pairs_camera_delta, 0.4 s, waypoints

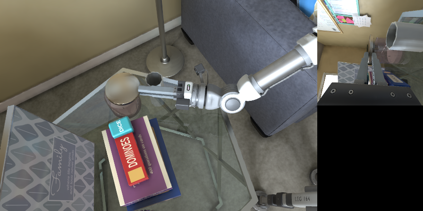R -44 -43 665, -98 -10 16, 11 40 91, 9. Camera 1292, -9 -40 -91

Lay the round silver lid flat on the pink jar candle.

position x=-10 y=+4 z=-1 rotation rx=+0.1 ry=+0.0 rz=+0.1 grip=-9
